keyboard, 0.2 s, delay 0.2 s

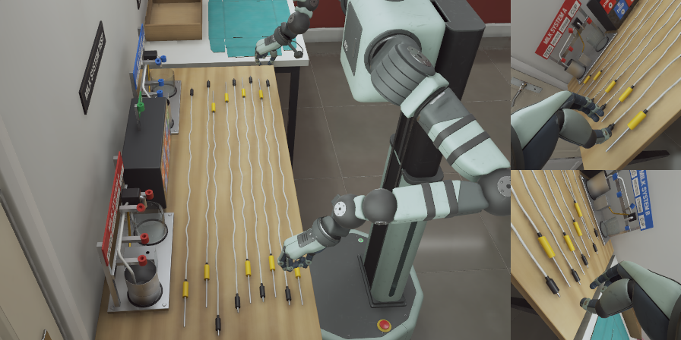R 39 965 1573, -4 94 33, -100 -2 -8, 11, tips 13 22 105, 13 55 106, 5 37 63, -8 33 55. L 101 963 726, 1 100 -2, 100 -1 8, 21, tips 13 -22 104, 20 -56 106, 5 -56 105, -9 -34 55. Base. Camera 1039, 1 68 73, 100 -1 0

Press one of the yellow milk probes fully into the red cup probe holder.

-
